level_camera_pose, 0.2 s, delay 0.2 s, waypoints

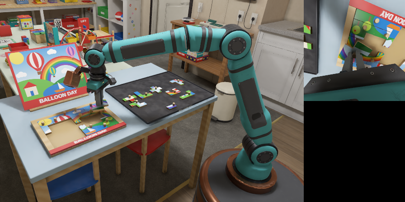R -207 562 926, 0 100 1, -34 1 -94, 11. Camera 1422, 3 50 86, 100 -6 0
R448640481500600501466501406011

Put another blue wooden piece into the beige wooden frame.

R445649471500600500488500401000
